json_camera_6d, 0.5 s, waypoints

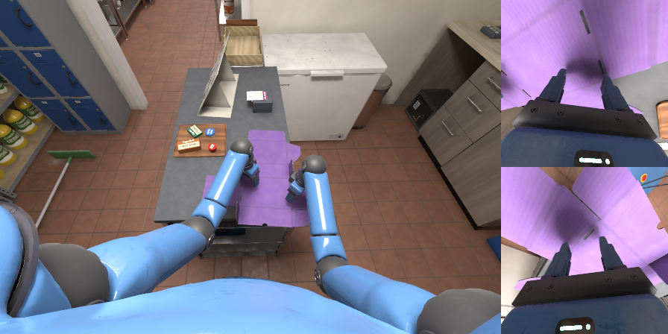R 179 113 870, -13 52 85, -67 58 -46, 54. L -6 54 916, 11 53 84, -78 -47 40, 66. Base. Camera 837, 0 -55 -83
{"right": {"position": [0.179, 0.113, 0.870], "rotation": [0.732, 0.624, -0.274, -0.670, 0.584, -0.458], "gripper": 0.054}, "left": {"position": [-0.006, 0.054, 0.916], "rotation": [-0.614, 0.700, -0.365, -0.782, -0.475, 0.404], "gripper": 0.066}, "base": [0.000, 0.000, 0.000]}

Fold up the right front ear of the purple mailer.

{"right": {"position": [0.220, 0.166, 0.843], "rotation": [0.076, 0.856, -0.511, -0.993, 0.016, -0.121], "gripper": 0.038}, "left": {"position": [0.004, 0.083, 0.913], "rotation": [-0.969, 0.246, -0.005, -0.205, -0.796, 0.569], "gripper": 0.094}, "base": [0.000, 0.000, 0.000]}
